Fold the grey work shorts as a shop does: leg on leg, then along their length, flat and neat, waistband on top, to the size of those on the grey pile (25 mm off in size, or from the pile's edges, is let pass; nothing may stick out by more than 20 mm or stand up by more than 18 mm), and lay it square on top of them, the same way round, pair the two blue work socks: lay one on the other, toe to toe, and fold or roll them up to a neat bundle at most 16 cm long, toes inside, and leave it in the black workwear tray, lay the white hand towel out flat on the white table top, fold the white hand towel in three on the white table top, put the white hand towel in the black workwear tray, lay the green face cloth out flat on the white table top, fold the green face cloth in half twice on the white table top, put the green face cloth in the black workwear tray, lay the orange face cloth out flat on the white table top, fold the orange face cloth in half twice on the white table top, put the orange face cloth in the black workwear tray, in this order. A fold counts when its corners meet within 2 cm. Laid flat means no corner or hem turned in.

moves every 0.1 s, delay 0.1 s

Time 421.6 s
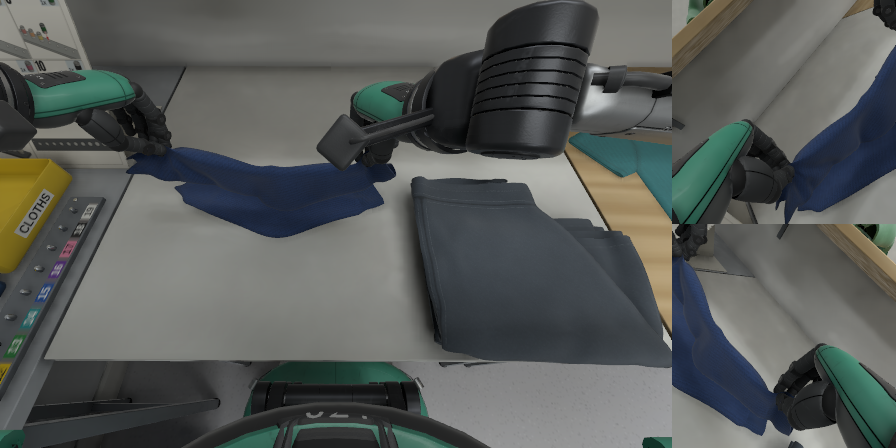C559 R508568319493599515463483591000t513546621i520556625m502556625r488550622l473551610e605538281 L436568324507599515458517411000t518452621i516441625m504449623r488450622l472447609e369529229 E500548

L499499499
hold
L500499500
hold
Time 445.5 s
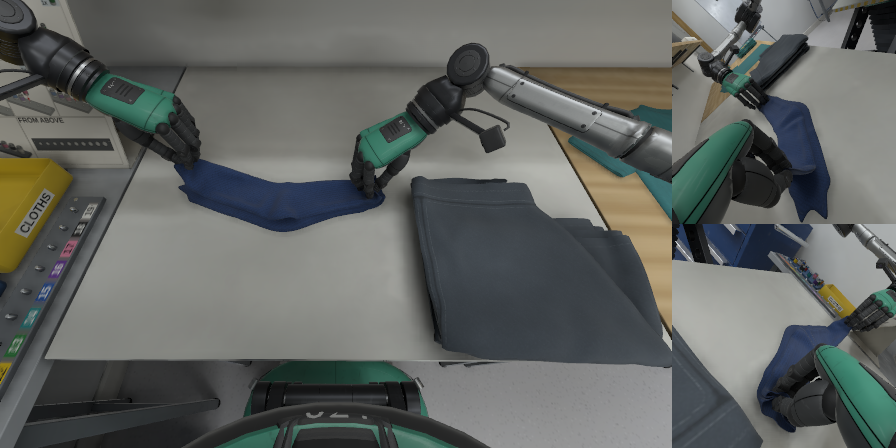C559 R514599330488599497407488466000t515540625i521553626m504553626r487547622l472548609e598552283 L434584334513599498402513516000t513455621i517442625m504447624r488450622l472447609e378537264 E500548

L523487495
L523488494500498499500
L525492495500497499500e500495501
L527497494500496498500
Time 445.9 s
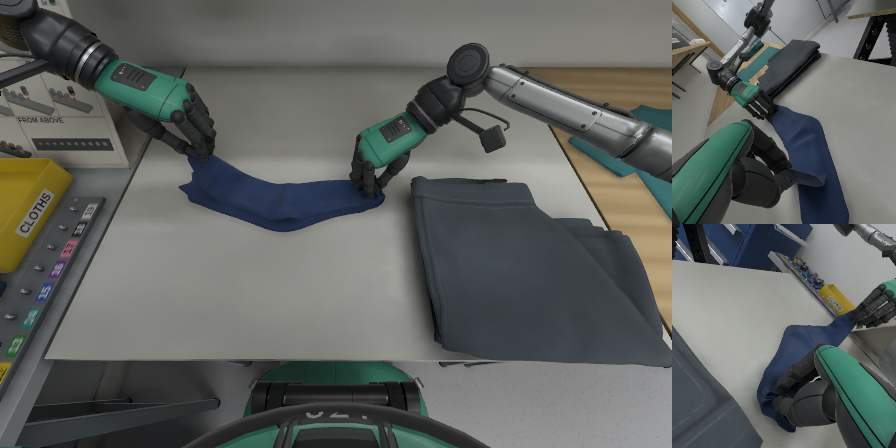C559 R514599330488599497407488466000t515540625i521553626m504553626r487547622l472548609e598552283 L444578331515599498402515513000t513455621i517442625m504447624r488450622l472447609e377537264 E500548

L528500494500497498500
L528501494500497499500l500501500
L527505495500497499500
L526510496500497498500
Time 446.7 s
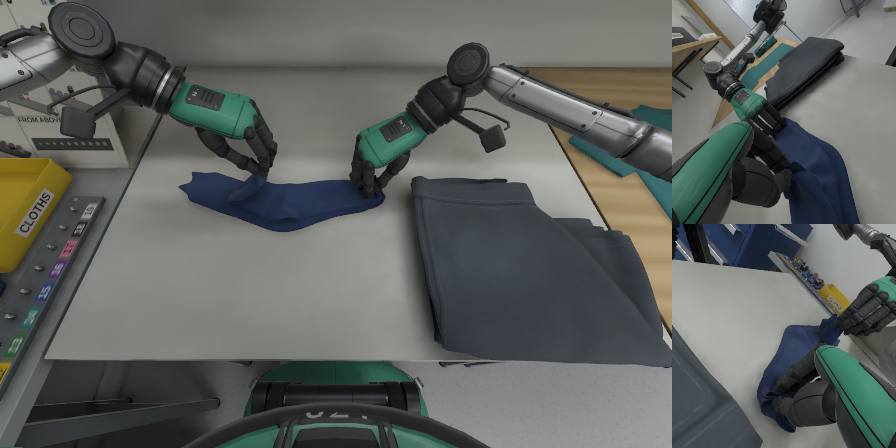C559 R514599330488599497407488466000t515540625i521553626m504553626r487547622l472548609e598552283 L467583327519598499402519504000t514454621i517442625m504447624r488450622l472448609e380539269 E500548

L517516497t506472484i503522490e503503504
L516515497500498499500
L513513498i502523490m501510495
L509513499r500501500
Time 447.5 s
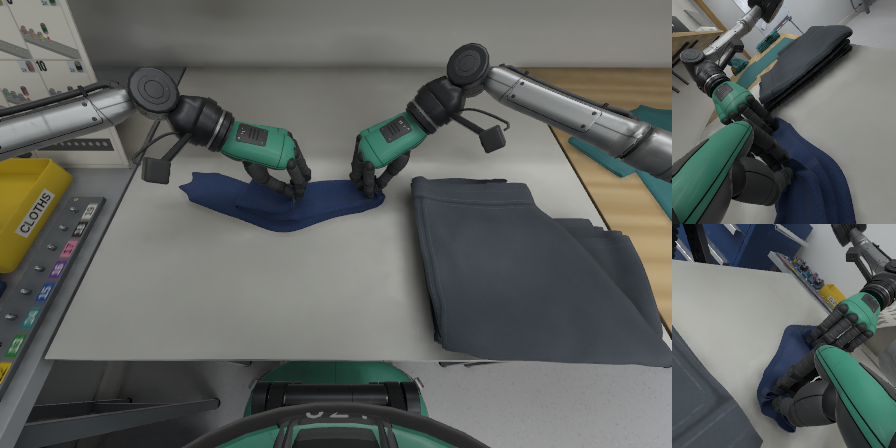C559 R514599330488599497407488466000t515540625i521553626m504553626r487547622l472548609e598552283 L478595325521598499402521500000t515453621i519441626m504447624r488451622l472448609e384543273 E500548

hold
hold
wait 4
L501500500t504476486i501523490m500509496r500499500l500499500
L503500501t502488494i501515494m500504498r500496500l500496500
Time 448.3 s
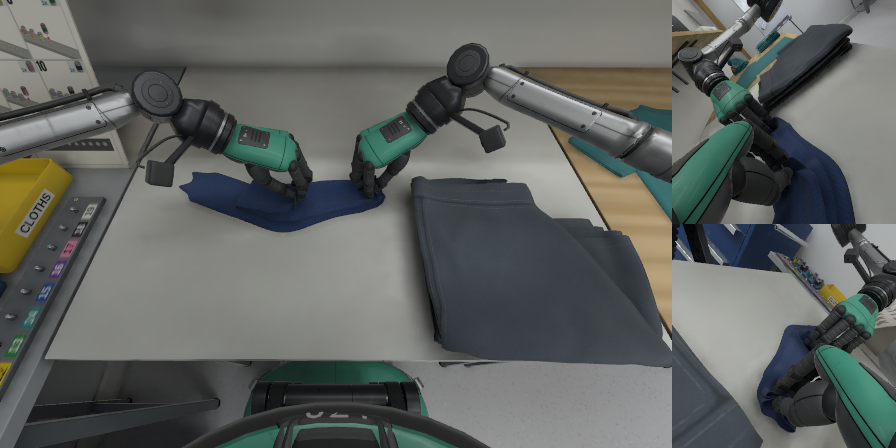C559 R514599331488599497407488466000t515540625i521553626m504553626r487547622l472548609e598552283 L479595325521598499402521500000t515453621i519441626m504447624r488451622l472449609e384543273 E500548

L504500501t501506502i502504498m500496500r500492500l501494500
L503500500t501511504i504502500m501494501r500492500l500492500
L503500500t499517504i502497500m501490501r500492499l500491500
L503500500i501498500m500495501r500496500l500494500
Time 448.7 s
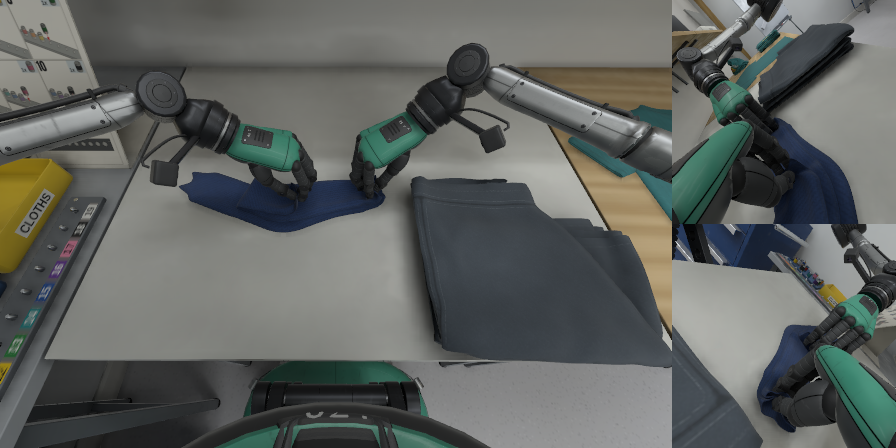C559 R514599330488599497407488466000t515540625i521553626m504553626r487547622l472548609e598552283 L480595325521598499402521500002t515460623i520442625m504443625r488443622l473442609e384543274 E500548

L503500500t500510500i501494499m500494500r500493500l500492500
L503500500t500501500i500499500m500499500r500497500l500498500
L503500500t500503500i500494500m500495500r500493500l500494500
L503499501t500501500i500497500m500498500r500497500l500497500
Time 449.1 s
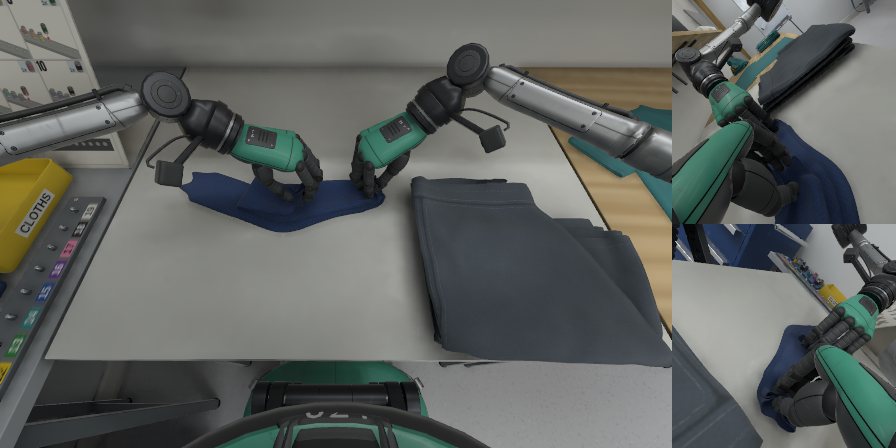C559 R514599331488599497407488466000t515540625i521553626m504553626r487547622l472548609e598552283 L481595325521598499402521500018t515471624i521438625m504437625r488437621l472435609e385544274 E500548

L503499501t500505500i500494500m500494500r500494500l500494500
L502500500t500501500i500498500m500499500r500499500l500499500
L502500500t500505500i500495500m500495500r500495500l500495500
L503498500
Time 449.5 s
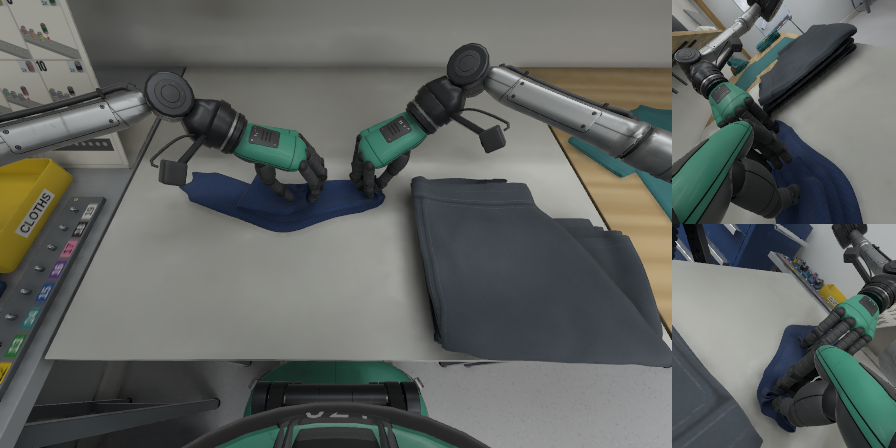C559 R514599330488599497407488466000t515540625i521553626m504553626r487547622l472548609e598552283 L482595325521598499402521500026t515474625i521433625m504432625r488432621l472430609e385544275 E500548

L501491501501501501500
L499484501501502502500
L499481501501502502500
L497482502500502502500r500501500
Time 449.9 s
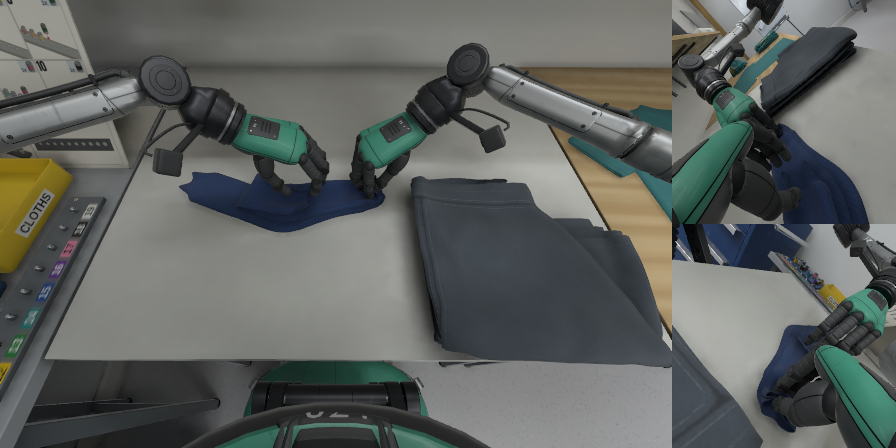C559 R514599330488599497407488466000t515540625i521553626m504553626r487547622l472548609e598552283 L482591325519598500402519502033t515477625i521429625m504429625r487428622l472426609e386542276 E500548

L485488504500503502500e497491498
L473496506500504502500t500499500i500501500m500501500l500501500
L467500507500505502500
L467501507500505503500m500502500r500501500l500502500
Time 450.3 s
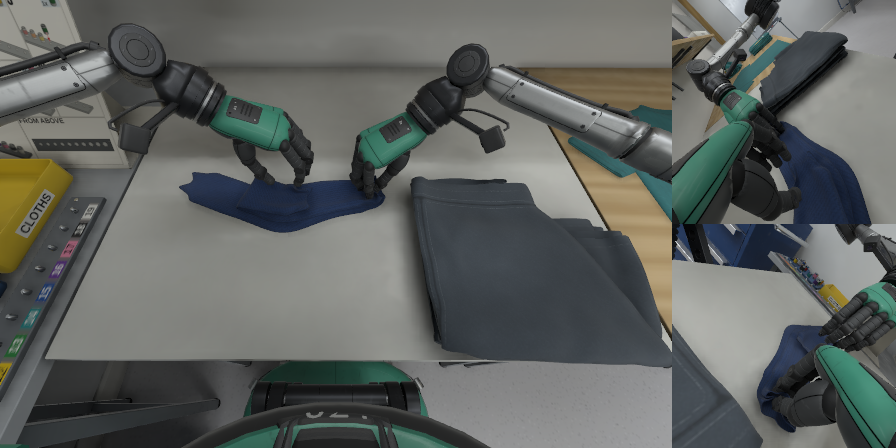C559 R514599331488599497407488466000t515540625i521553626m504553626r487547622l472548609e598552283 L474587327516599500402516507032t515477625i521430625m504429625r487429621l472427609e384540275 E500548

L467500508500505503500t500495499i500501500m500501500
L468499508500505502500t500499500i500501500m500501500r500501500
L467500508500504502500t500496499i500502500r500501500l500501500
L467500507500504503500t500501500m500501500r500501500l500501500
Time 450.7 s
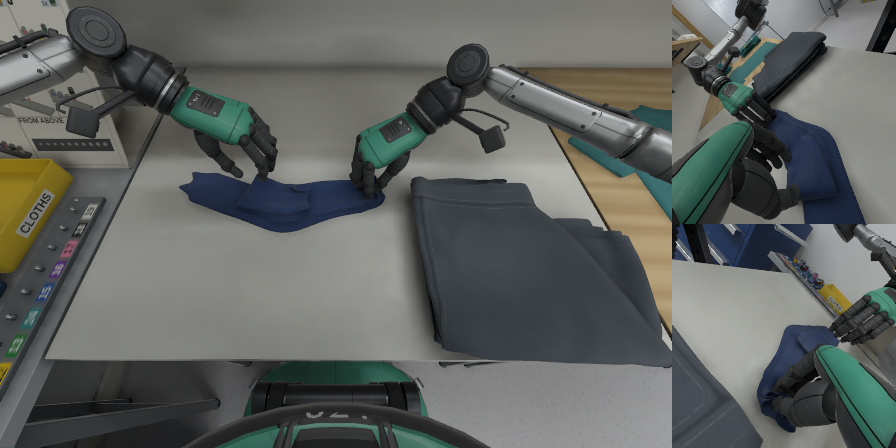C559 R514599331488599497407488466000t515540625i521553626m504553626r487547622l472548609e598552283 L460587331513599499402513514028t515474624i521431625m504431625r488430621l472428609e382539271 E500548

L467500507500505503500t500497500r500501500e497495497
L467500508500505503500t500500501i500501500m500502500r500501500l500501500e498494498
L467500508500504503500t500497500i500501500m500501500r500501500l500501500
L469501507500504503500t500501500
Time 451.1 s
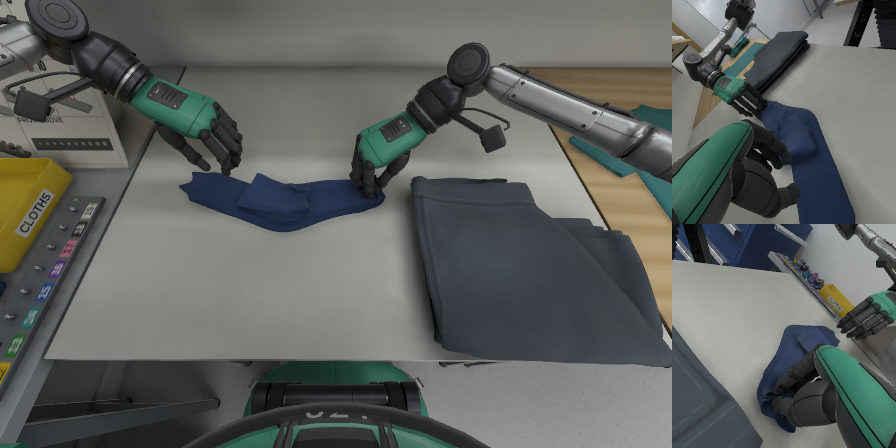C559 R514599330488599497407488466000t515540625i521553626m504553626r487547622l472548609e598552283 L445586334509600499403509521025t515473624i521432625m504432625r488431621l472429609e380538269 E500548

L475509505500504502500
L482516504500503502500
L486519504500503502500
L488517504
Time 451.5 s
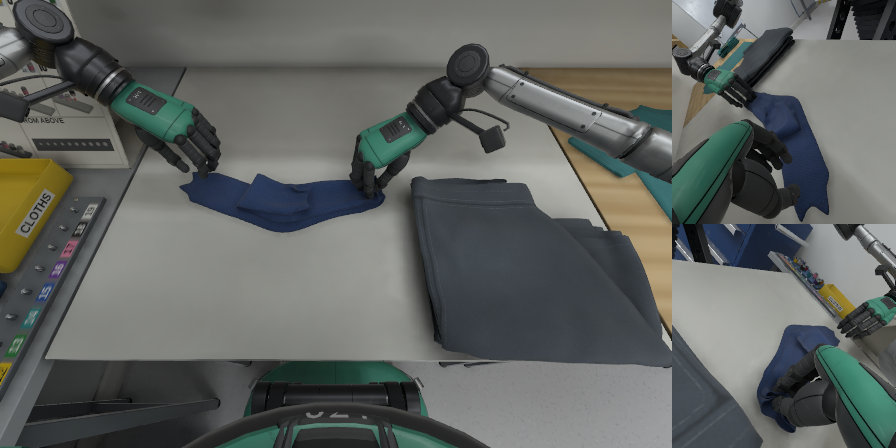C559 R514599331488599497407488466000t515540625i521553626m504553625r487547622l472548609e598552283 L435591336506600499404506526026t515473624i521433625m504432625r488432621l472430609e380539269 E500548

L492511502
hold
hold
hold
L501503500
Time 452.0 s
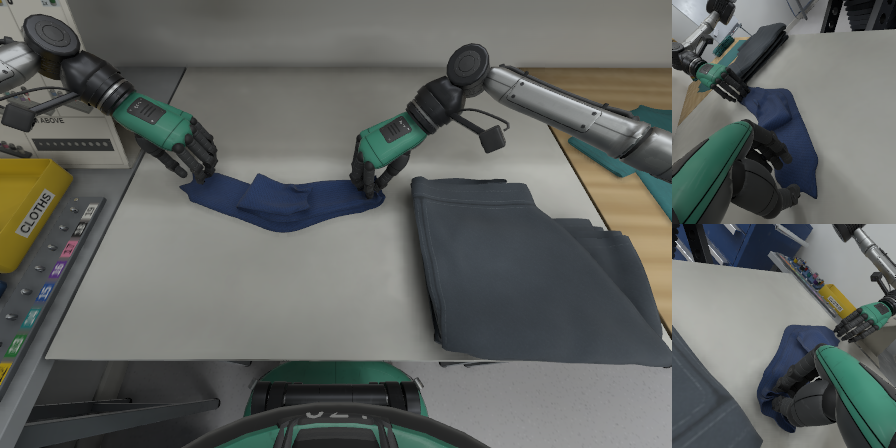C559 R514599331488599497407488466000t515540625i521553626m504553625r487547622l472548609e598552283 L432595337506600499404506527026t515474624i521433625m504432625r488432621l472430609e381540270 E500548

L501506500
L501506500
L501505499
L501504499
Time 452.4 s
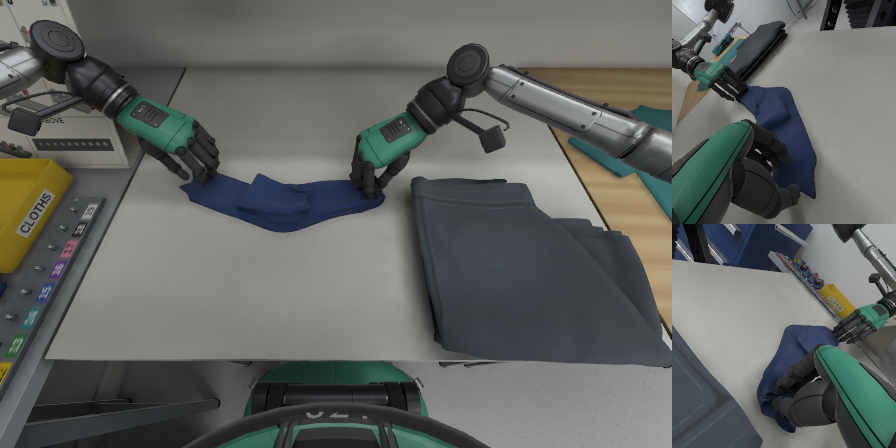C559 R514599331488599497407488466000t515540625i521553626m504553625r487547622l472548609e598552283 L432597337505600499404505527026t515474624i521433625m504432625r488432621l472430609e381541270 E500548

hold
hold
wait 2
L500502500
L500503500
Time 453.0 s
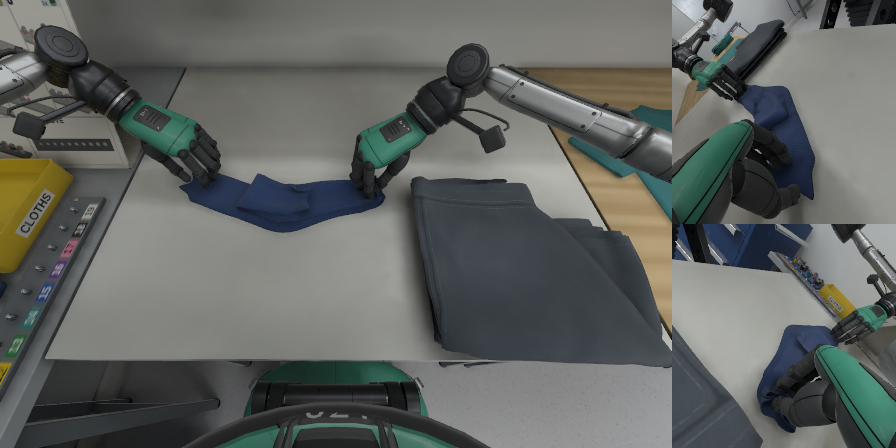C559 R514599331488599497407488466000t515540625i521553626m504553625r487547622l472548609e598552283 L432598336505600499404505527026t515474624i521433625m504432625r488432621l472430609e381541270 E500548

L501503500
L501503501
L500504500
L500504500
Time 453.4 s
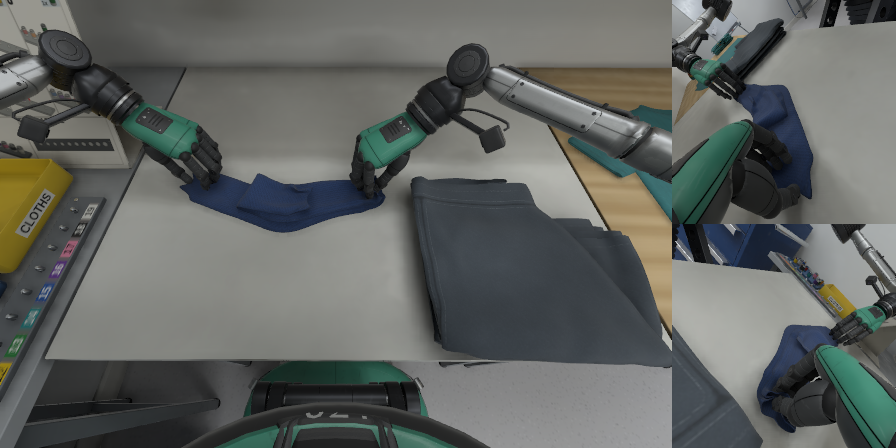C559 R514599331488599497407488466000t515540625i521553626m504553625r487547622l472548609e598552283 L433599337505600499404505527026t515473624i521433625m504432625r488432621l472430609e381541270 E500548

L500504500500501500500
Lr500504500l500505500
Lt501490498i500505499m500503499r500506500l500506500
L500503500t502479493i499511497m500506498
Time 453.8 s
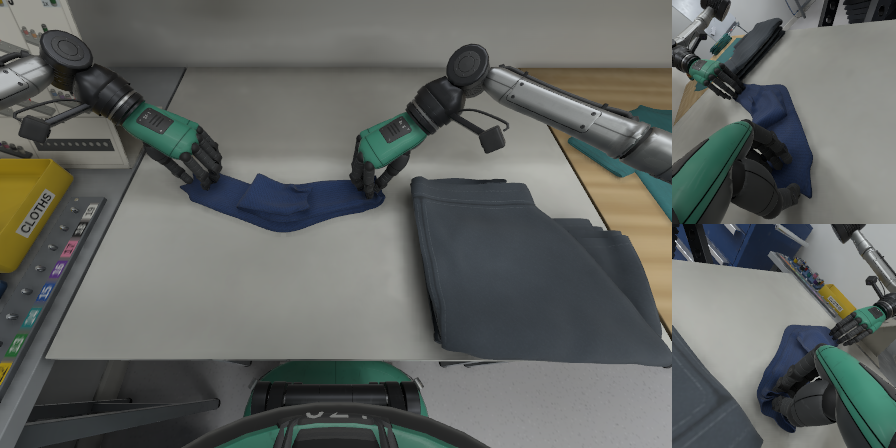C559 R514599331488599497407488466000t515540625i521553626m504553625r487547622l472548609e598552284 L432599337505600499404505528025t515473624i521433625m504432625r488434621l472432609e381541270 E500548

Lt503471489i499515495m500508497
Lt503472487i499515494m500509497r500502500l500502500
L500502500t502481491i500512496m500507498r500502500l500502500
Lt502483492r500503500l500503500
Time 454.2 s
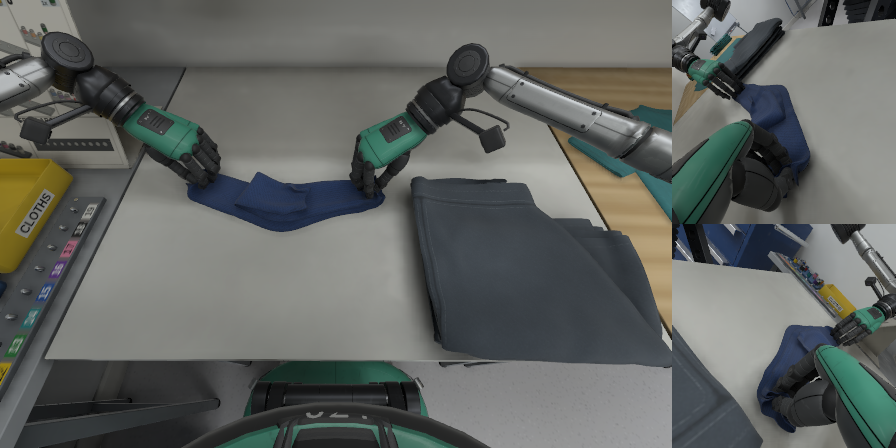C559 R514599331488599497407488466000t515540625i521553626m504553625r487547622l472548609e598552283 L432600337505600499404505528000t517454618i520441623m504442622r488438621l472436609e381542270 E500548

L500503500t501486493m500503500r500503500l500503500
Lt501489496i499512497m500502501r500504500l500504500
Lt500494498i499509498m500500501
Lt500489496i499512497m500502500r500503500l501503500
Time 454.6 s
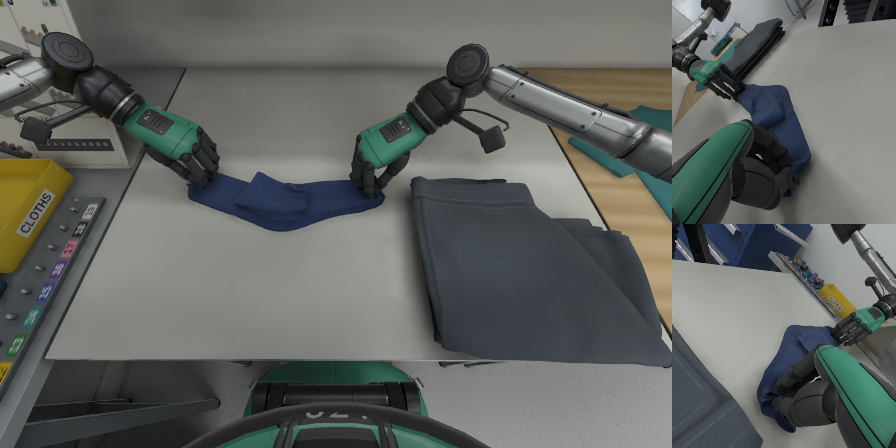C559 R514599331488599497407488466000t515540625i521553626m504553625r487547622l472548609e598552284 L432600337506600499404506528000t517454620i521441624m504444623r488442621l472440609e381542270 E500548

L500504500t500489496m500503500r500503500l501503500
Lt502480489i499517493m500506498
L500504500t503476487i499519493m501506498r500502500l500502500
L500503500t503475486i499520492m501506497
Lr500501500
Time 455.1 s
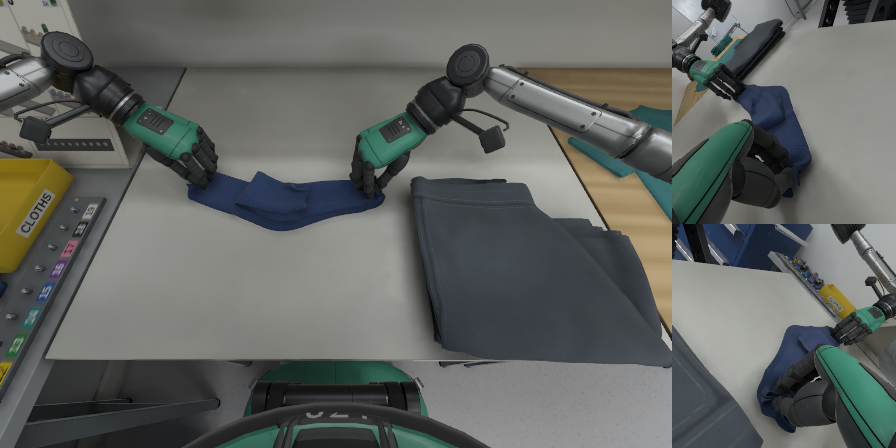C559 R514599331488599497407488466000t515540625i521553626m504553625r487547622l472548609e598552284 L433600337506600499404506528000t517454620i521441625m504446623r488446622l473444609e381542270 E500548

Lt503474485i499521491m500507497r500502500l500502500
hold
Li501522491
hold
hold
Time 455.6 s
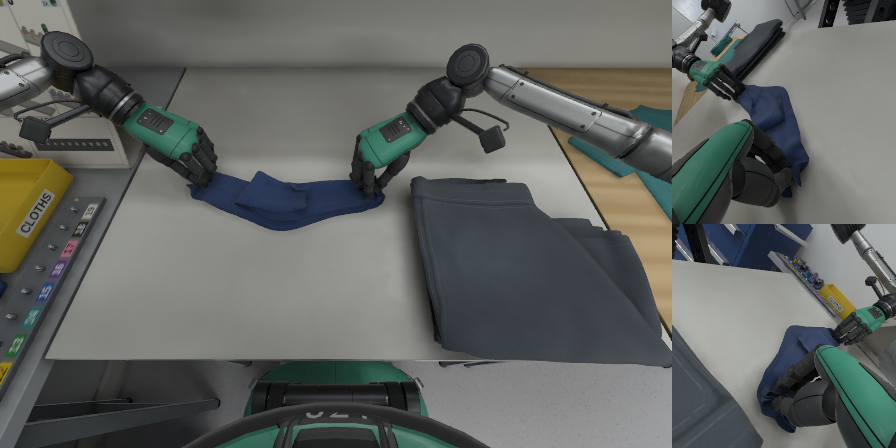C559 R514599331488599497407488466000t515540625i521553626m504553625r487547622l472548609e598552284 L433600337506600499404506528000t515453620i516441625m504447623r488448622l472446609e381542270 E500548

L501496500
L502492499m501507497
L502489499t504474485r500501500
L502487499
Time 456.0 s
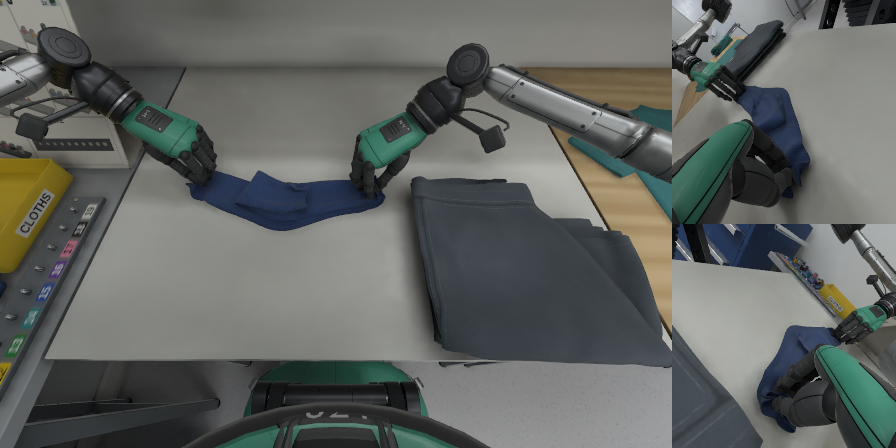C559 R514599330488599497407488466000t515540625i521553626m504553625r487547622l472548609e598552283 L433598336505600499404506528000t516454621i516441625m504447623r488448622l472446609e381541270 E500548

L503487499i503522491l500501500
L503488499
Lt503474485i500523490
L500498500t501475485i492521491m500506497r500501500l500501500
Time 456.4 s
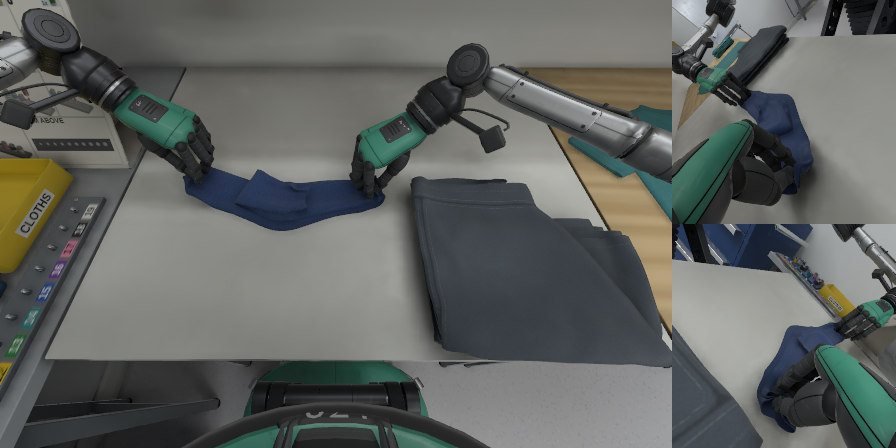C559 R514599331488599497407488466000t515540625i521553626m504553625r487547622l472548609e598552283 L434593336505600499404505528000t519452620i527442626m504448623r488449622l472447609e381540269 E500548

Lm500507497
Lt501475485
Lt501474485r500501500l500501500
hold
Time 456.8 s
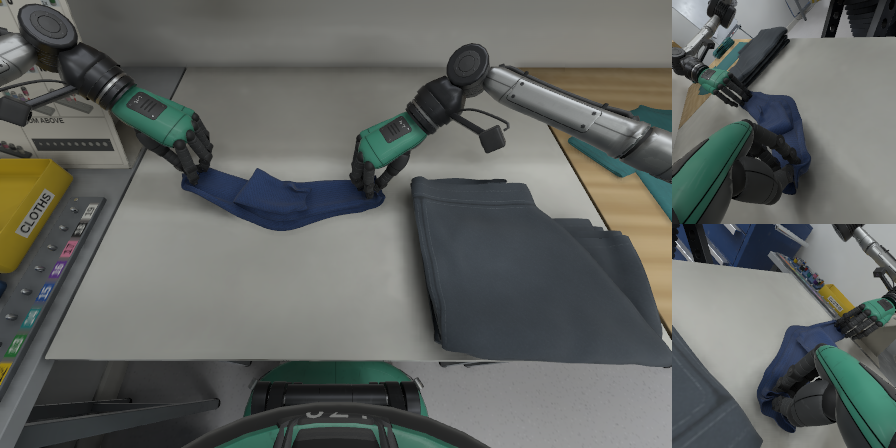C559 R514599331488599497407488466000t515540625i521553626m504553625r487547622l472548609e598552283 L434592336505600499404505528000t520451620i530444625m503449623r488450622l472448609e381540269 E500548

Lm501507497r500501500
L503496500500499500500i489520491r500501500l500501500
L507489498500497499500t501474484
L511483497499496498500i490521491r500501500
L512481497499495498500i491522490
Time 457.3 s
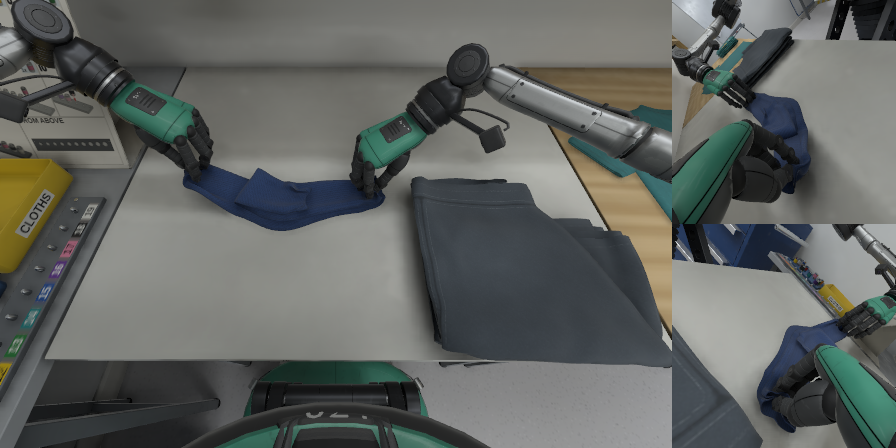C559 R514599331488599497407488466000t515540625i521553626m504553625r487547622l472548609e598552283 L436589335506600499403506525000t519450620i528443626m504450623r488451622l472449609e380539269 E500548

L513483497499495498500i493524490
L516487495499495498500t503475485i497526489
L519490494500496497500
L520491494500496497500i496527488
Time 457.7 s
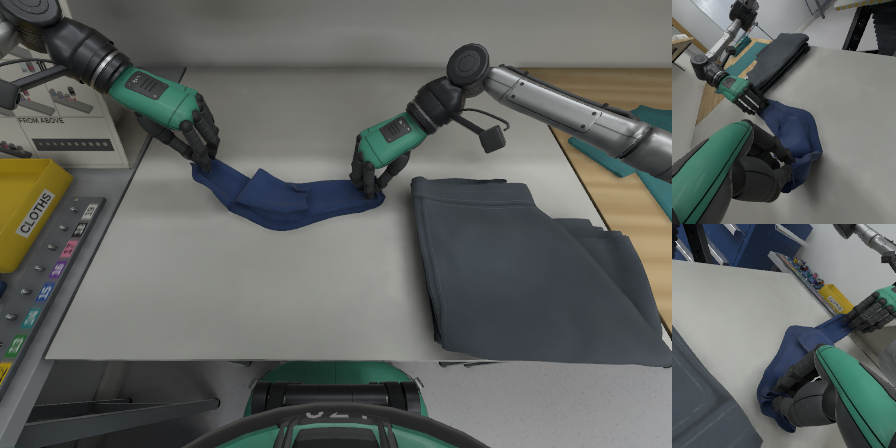C559 R514599331488599497407488466000t515540625i521553626m504553625r487547622l472548609e598552283 L443582333509600498402510518000t517449620i523440627m503450624r488452622l472449609e379538268 E500548

L521493494499495498500m502507496l500501500e499496499
L522496495499495498500
L523499495500495497500t503475484
L524501494500496497500
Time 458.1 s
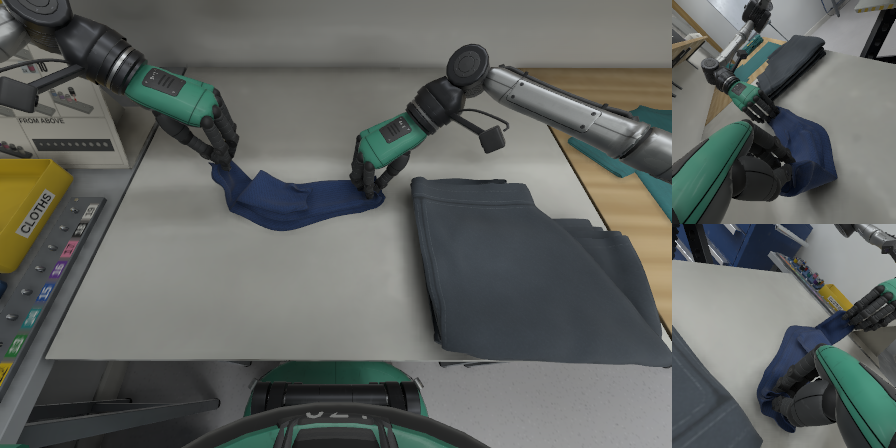C559 R514599331488599497407488466000t515540625i521553626m504553625r487547622l472548609e598552283 L452580331513599498401513511000t517449620i524440627m504449624r488452622l472450609e379537267 E500548

R500502500 L523503494500496498500
L523508495500496498500
L522513495500496498500
L521514495500497498500m500508496
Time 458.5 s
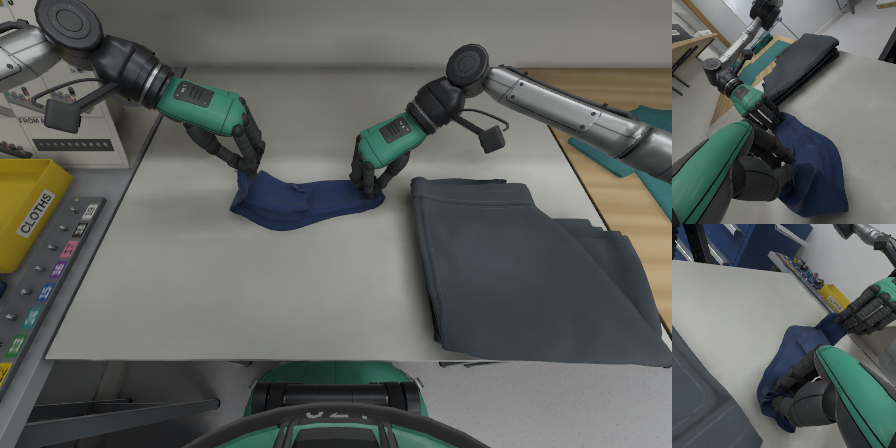C559 R514599331488599497407488466000t515540625i521553626m504553625r487547622l472548609e598552283 L463582328516599499401516505000t517449621i524440627m504449624r488452622l472450609e379538268 E500548

L520514495500497499500
Rm501488494 L514512498
L510511498
L509511499e502501504
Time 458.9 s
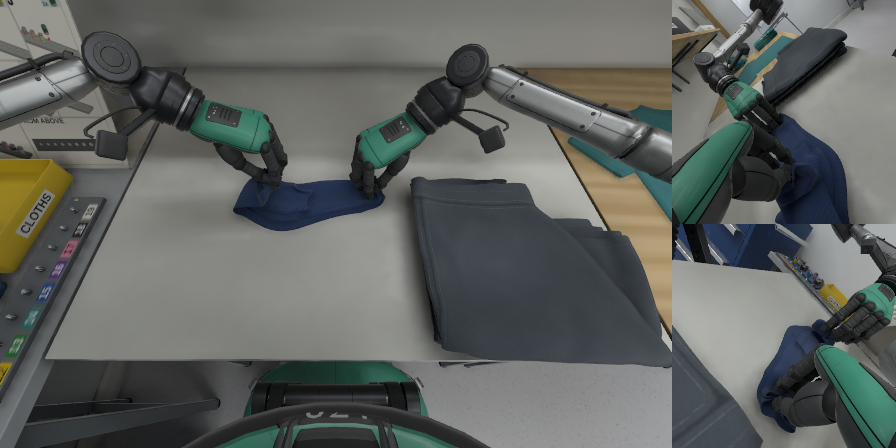C559 R514599331488599497407488466000t515540625i521553626m504553625r487547622l472548609e598552283 L470588327517599500401517501000t517449620i523440627m503449624r488452622l472450609e381541269 E500548

L509511499500499499500e502500504
L509511499e503503503
L507509498500499500500
L504505499
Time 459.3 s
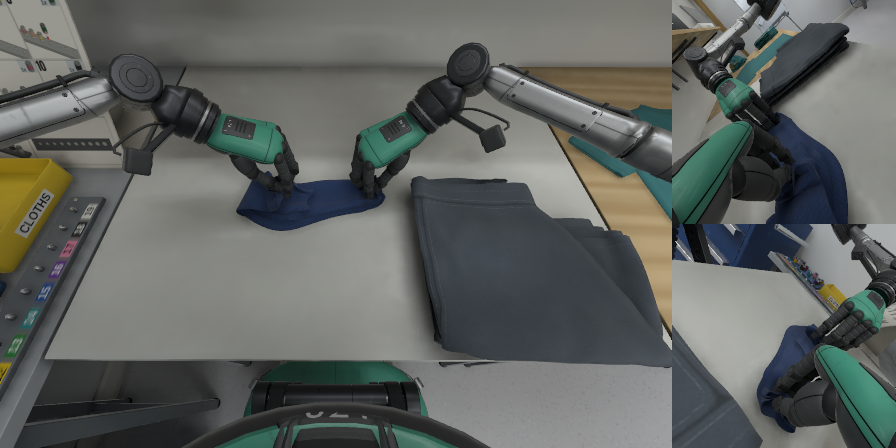C559 R514599331488599497407488466000t515540625i521553626m504553625r487547622l472548609e598552283 L474593326518598500402518500000t517449621i523440627m503449624r488452622l472450609e382542271 E500548

L501501500
hold
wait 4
L501500500t503476485i496527488m502507496
L503501500t501487493i497519492m502503498r500497500l500497500
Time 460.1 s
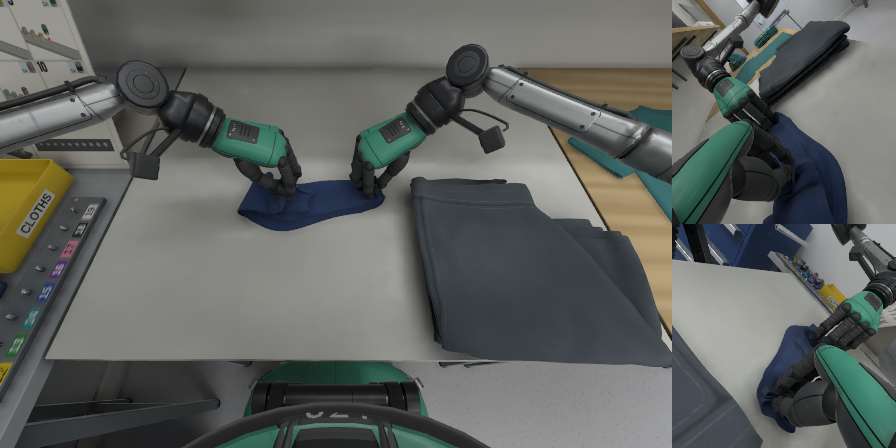C559 R514599331488599497407488466000t515540625i521553626m504553625r487547622l472548609e598552283 L474594326517598500402517500000t517449621i523440627m503449624r488452622l472450609e383542272 E500548

L504501500t499507502i497507497m501495501r500492500l500492500
L504501500t498513503i497504498m500495501r500492500l500493500
L503500500t497521504i498499498m500488501r500492500l500488500
L503500500t496516503i499503498m500493501r500496500l500496500
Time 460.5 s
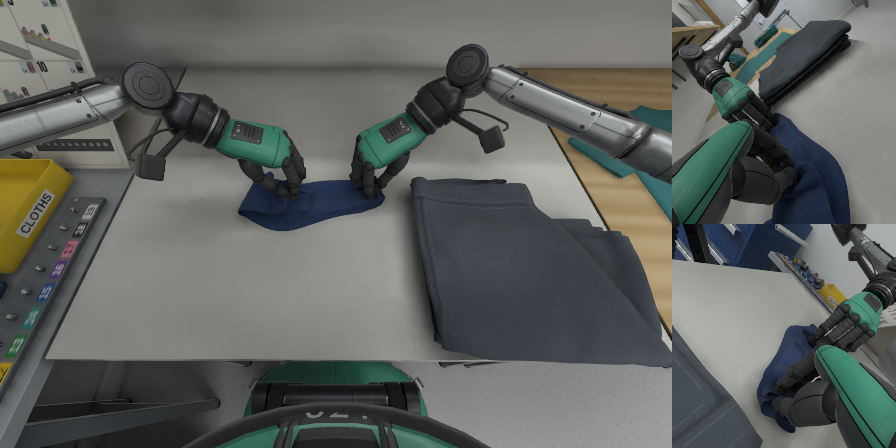C559 R514599331488599497407488466000t515540625i521553626m504553625r487547622l472548609e598552283 L476594326517598500402517500000t517457623i521442626m504445625r488444621l472443609e383543272 E500548

L504500500t498512501i500495499m500492500r500493500l500493500
L503501500t500502500i500497500m500498500r500495500
L503500500t501504500i500492501m500495500r500492500l501492500
L503500500t501501500i500496501m500498500r500496500l501496500
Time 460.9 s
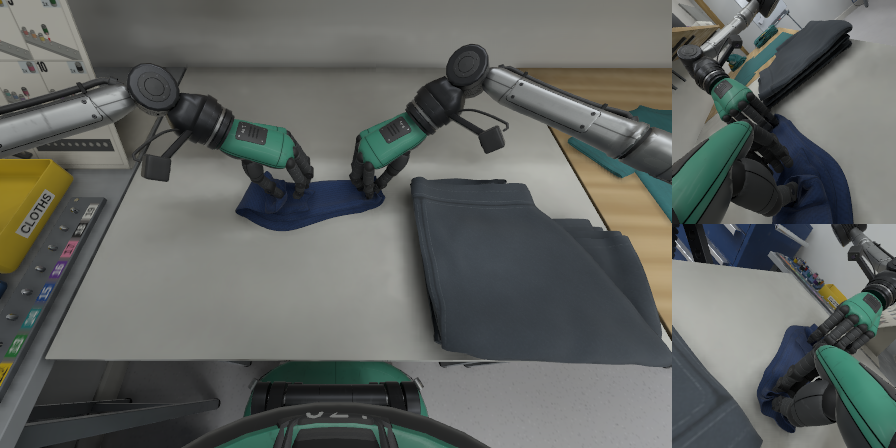C559 R514599331488599497407488466000t515540625i521553626m504553625r487547622l472548609e598552283 L477594326517598500402517500018t514470624i521438625m504437625r488437621l472435609e384543273 E500548

L503500500t500505500i500494500m500494500r500494500l500494500
L503500500t500502500i500498500m500498500r500498500l500498500
L503500500t500506500i500495500m500495500r500495500l500495500
L504499500t500502500i500498500m500498500r500498500l500498500
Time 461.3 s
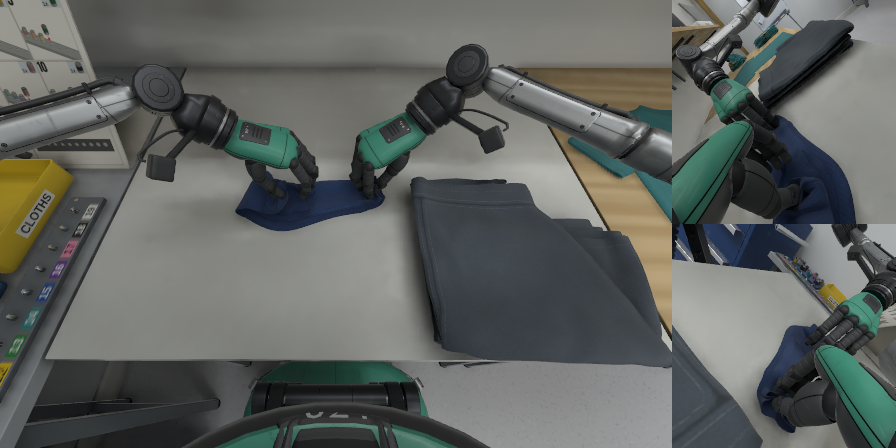C559 R514599331488599497407488466000t515540625i521553626m504553625r487547622l472548609e598552283 L478594326517598500402517500027t515474624i521432625m504432625r488432621l472430609e384543274 E500548

L504495500t500504500i500496500m500496500r500496500l500496500
L504490500i500498500r500498500l500498500
L504488500i500498500r500498500l500498500
L503487500
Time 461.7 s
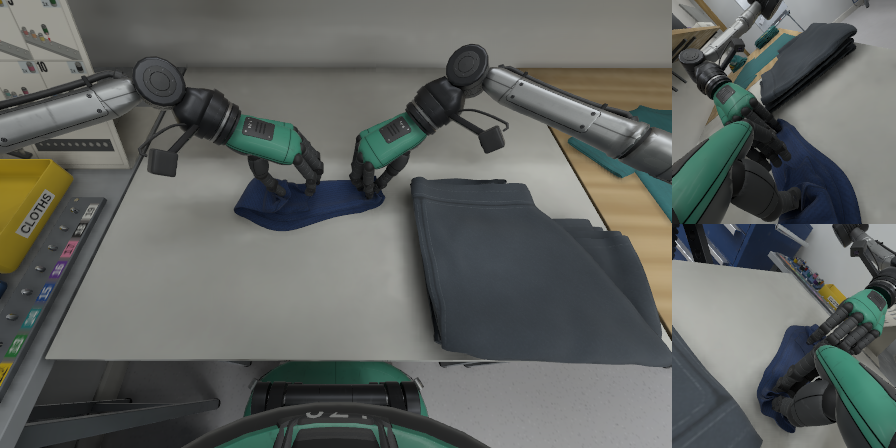C559 R514599331488599497407488466000t515540625i521553626m504553625r487547622l472548609e598552283 L480592326517598500402517500034t515478624i521429625m504428625r487428621l473426609e385543275 E500548

L497480502t500501500
L489473504i500499500m500499500l500499500
L477479503
L468491502500499500500t500501500r500499500e486492482
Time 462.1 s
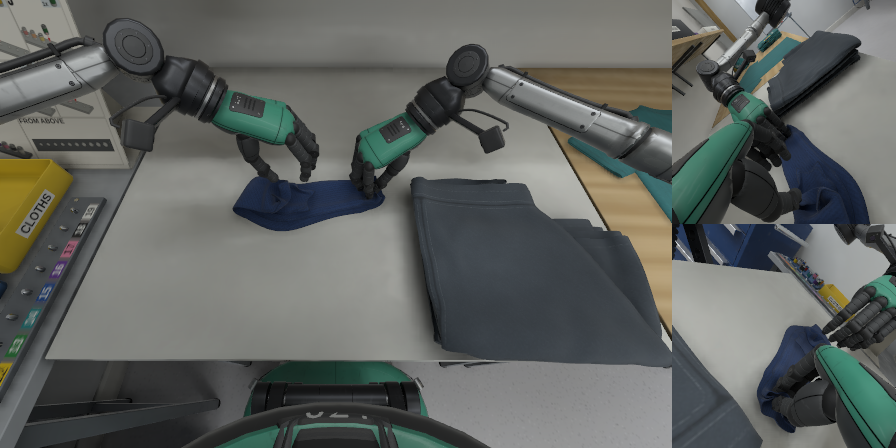C559 R514599331488599497407488466000t515540625i521553626m504553625r487547622l472548609e598552283 L477582327517598500402517500036t515478624i521428625m504427625r487427622l472425609e384540274 E500548

L463497502500498500500
L463497503500497500500t500501500i500499500l500499500
L464497503
L464497502500498500500t500501500m500499500r500499500
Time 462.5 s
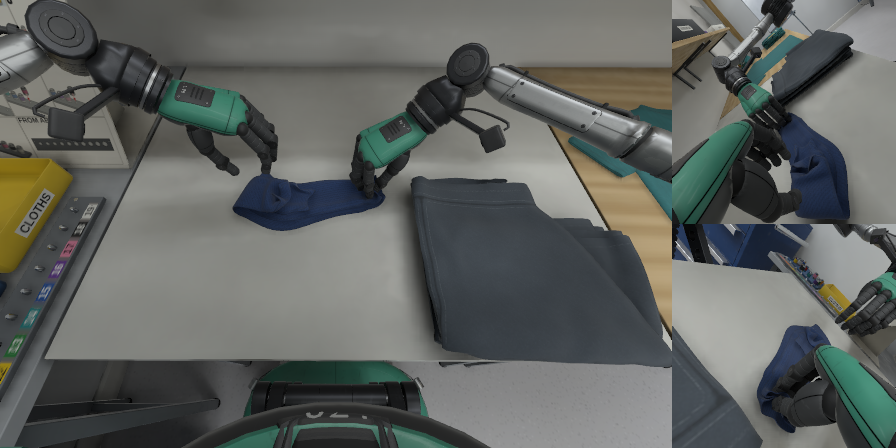C559 R514599331488599497407488466000t515540625i521553626m504553625r487547622l472548609e598552283 L462580328518598501402518497037t515479624i521427625m504427625r487426622l472424609e378537265 E500548

L464496502500498501500
L464496502499498501500t500501500i500499500l500499500
L464496502499498500500
L466498502500498500500
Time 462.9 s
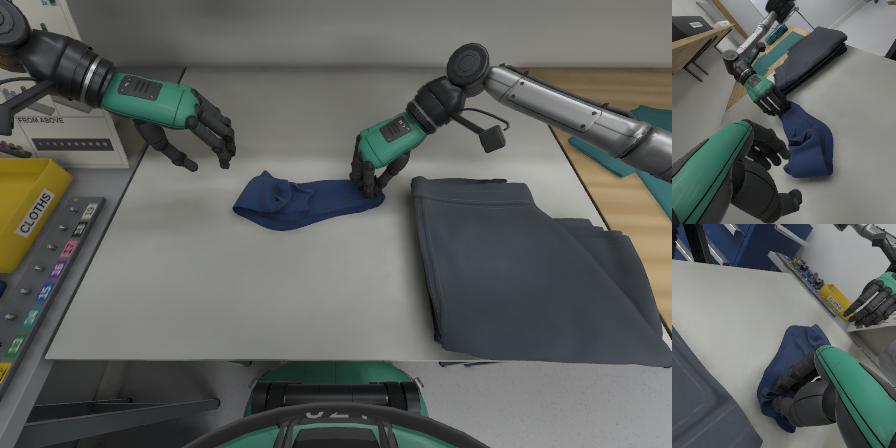C559 R514599331488599497407488466000t515540625i521553626m504553625r487547622l472548609e598552283 L446579328517598501402517494039t514480624i521426625m504426625r487426622l472424609e374536257 E500548

L479499502
L493499501
hold
hold
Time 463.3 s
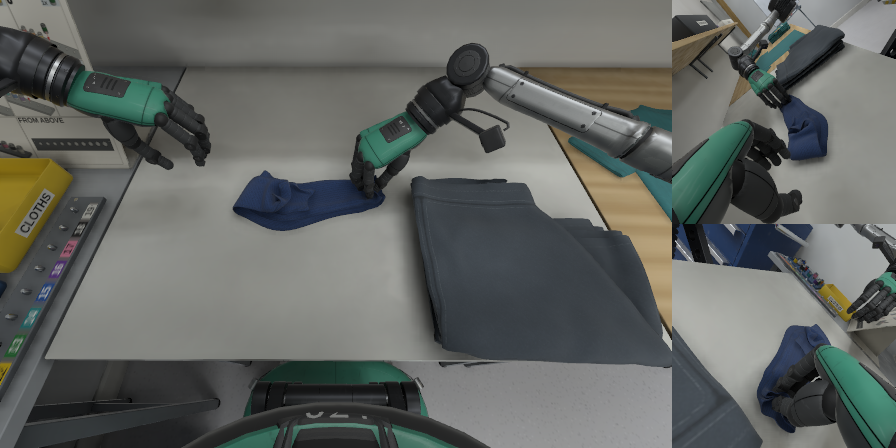C559 R514599331488599497407488466000t515540625i521553626m504553625r487547622l472548609e598552283 L438578329518598502402518492039t514480624i521425625m504426625r487426622l472423609e373535253 E500548

L512506497499501507500
L523513495499503513500e506499517
L528515494499503516500
L528514494499503516500
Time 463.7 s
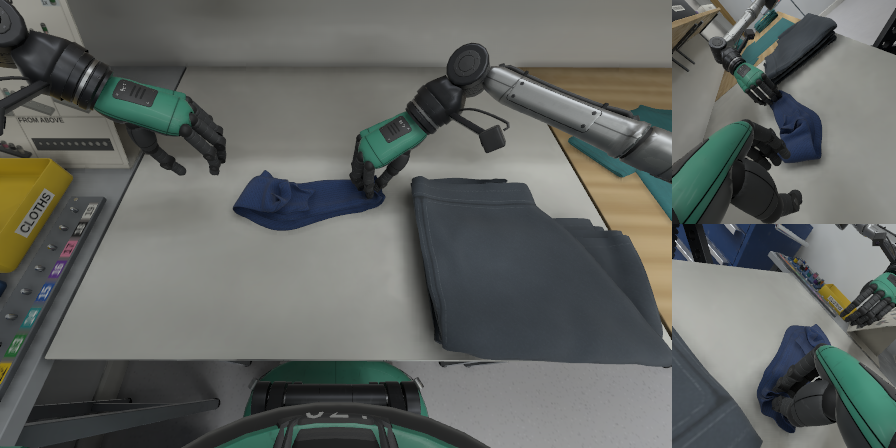C559 R514599331488599497407488466000t515540625i521553626m504552625r487547622l472548609e598552283 L444582327505600501400505495039t514480624i521425625m504426625r487425622l472423609e374535257 E500548

L528514494499504515500
L526514494500504514500
L518514495500502509500
L511513498
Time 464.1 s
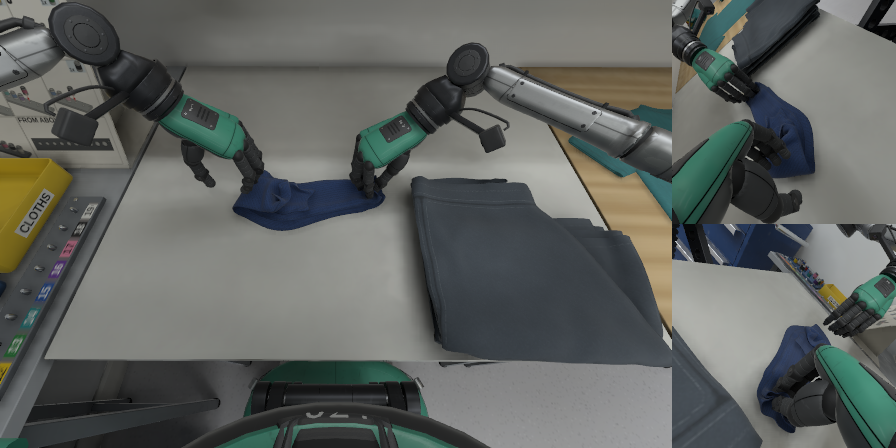C559 R514599330488599497407488466000t515540625i521553626m504552625r487547622l472548609e598552283 L455588325483599500401483500039t514480624i521425625m504426625r487425622l472423609e379536268 E500548

L507513499
L506512499
L508507499
L510502500
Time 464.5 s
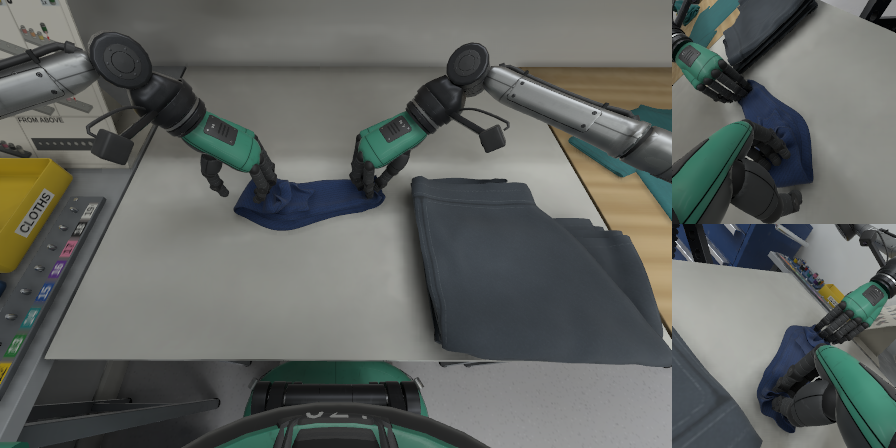C559 R514599330488599497407488466000t515540625i521553626m504552625r487547622l472548609e598552283 L458593324482598499402482500039t514480624i521425625m504426625r487425622l472423609e381538271 E500548

L511500500
L511500500
L511500500
L511500500
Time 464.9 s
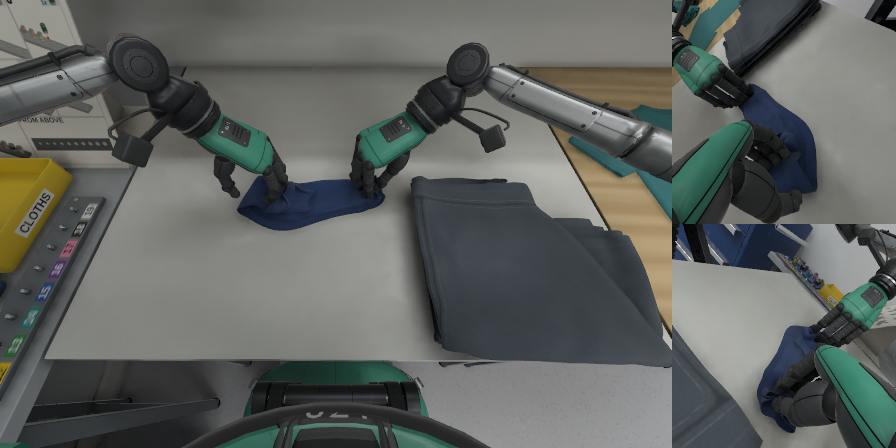C559 R514599330488599497407488466000t515540625i521553626m504552625r487547622l472548609e598552283 L463594324482598499402482500039t514480624i521425625m504426625r487425622l472423609e383539273 E500548

L511500501e505498507
L511501501e505496507
L512500500e506499507
L513500500
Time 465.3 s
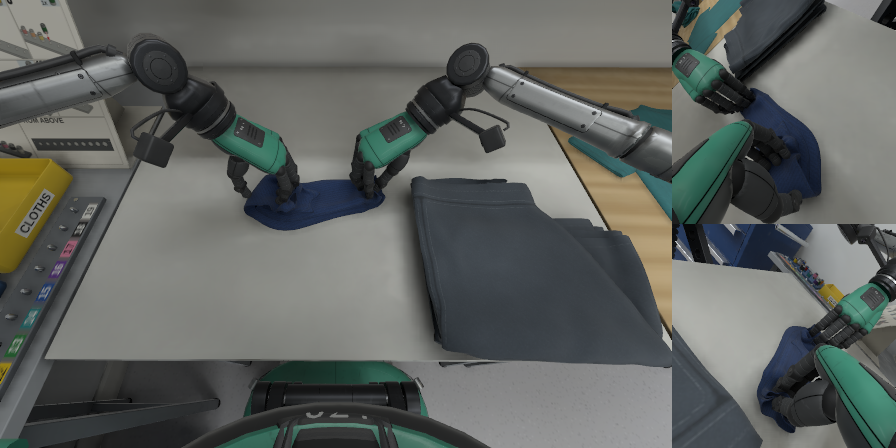C559 R514599331488599497407488466000t515540625i521553626m504552625r487547622l472548609e598552283 L467594324482598499402482500039t514480624i521425625m504426625r487425622l472423609e386538277 E500548

L513500500
L512501500
L512501500
L512499500
